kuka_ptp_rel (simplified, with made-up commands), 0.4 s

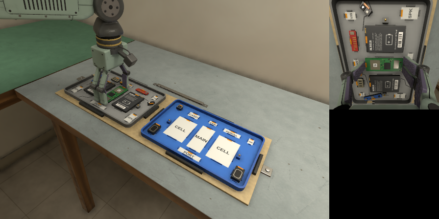R joints -62 107 91 107 74 85 65, 702 61 16, 0 0 -100, -95 32 0, 92. Torso joints 587. Camera 219 -205 381, 77 16 -62, 26 -96 7

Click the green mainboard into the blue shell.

PTP_REL {A1 -0.03, A2 0.18, A3 -0.24, A4 -0.08, A5 -0.24, A6 0.19, A7 0.06}
GRIP(80.0)
